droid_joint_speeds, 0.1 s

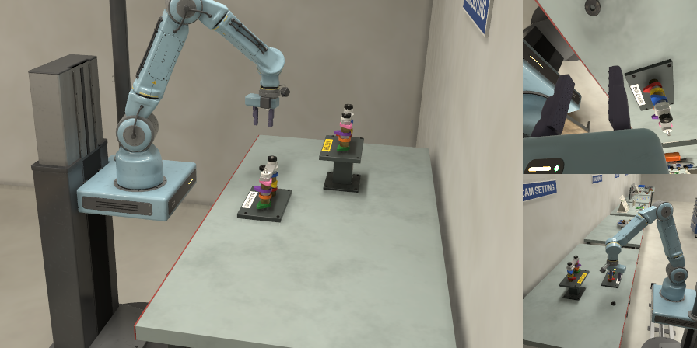R joints -11 16 16 115 -22 57 117, 441 171 175, 1 0 -100, 98 -19 1, 40. Torso joints 511. Base. Camera 790 -1773 783, -17 91 -37, 98 20 2

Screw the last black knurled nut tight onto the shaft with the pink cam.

[-0.08, 0.47, 0.11, 0.18, -0.06, -0.64, -0.36, 0.44, 0.000, 0.000, 0.000, 0.00]
